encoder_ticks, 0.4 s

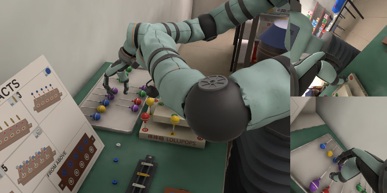R joints 46 27 -39 86 57 -101 84, 547 -133 869, -17 2 -98, 98 -12 -17, 32, tips 12 17 104, 20 62 106, 6 61 106. L joints 72 40 -74 102 149 -107 -81, 323 67 940, -4 -19 -98, 100 -7 -2, 32, tips 13 -17 105, 20 -61 106, 5 -62 105. Torso joints 295. Base. Camera 403 713 1398, 6 -84 -54, -100 -8 2
2575,2359,1600,3024,2701,899,2998,32,12,17,104,20,62,106,6,61,106,2865,2505,1207,3206,3742,828,1128,32,13,-17,105,20,-61,106,5,-62,105,295,0,0,2048

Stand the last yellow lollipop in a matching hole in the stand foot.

2612,2369,1585,2958,2746,1039,2723,32,13,17,104,20,62,106,6,62,105,2865,2505,1207,3206,3742,828,1128,32,13,-17,105,20,-61,106,5,-62,105,295,0,0,2048
